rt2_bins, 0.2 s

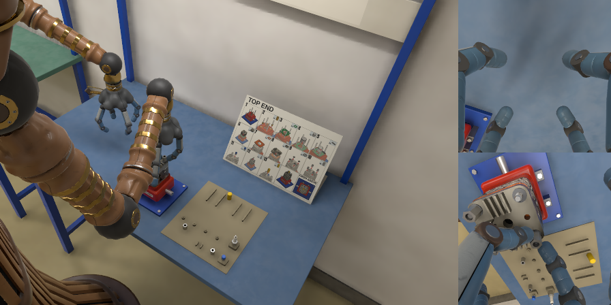R 516 64 186, 0 0 -100, 71 -71 0, 13, tips 0 -15 178, 115 0 177, 3 17 179, -127 0 172. L 499 396 115, 0 0 -100, -1 100 0, 101, tips 0 60 179, 61 0 179, 0 -60 179, -60 0 179. Base. Camera 73 -745 1108, 49 52 -69, 78 -62 9

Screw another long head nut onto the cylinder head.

0 128 128 128 128 128 128 231 128 127 128 128 128 128 128 130 128 128 128 128 128 128 128 128 128 128 123 128 128 128 128 128 128 128 128 128 128 128 128 128 128 128
